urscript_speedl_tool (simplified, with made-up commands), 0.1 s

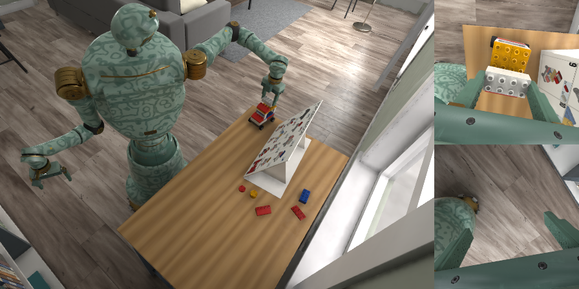R -697 1061 599, 0 100 -1, -92 0 -39, 110. L 320 850 1006, 0 100 0, 68 0 -74, 62. Base. Camera 1741, 4 78 63, 100 -6 0

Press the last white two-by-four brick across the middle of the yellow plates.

right: speedl(in_tool([0.000, 0.000, 0.000, 0.00, 0.00, 0.00]), a=5)
right: rq_move(0)
left: speedl(in_tool([-0.001, -0.002, 0.054, 0.00, 0.00, 0.00]), a=5)
left: rq_move(133)
set_base([0.000, 0.000, 0.00])
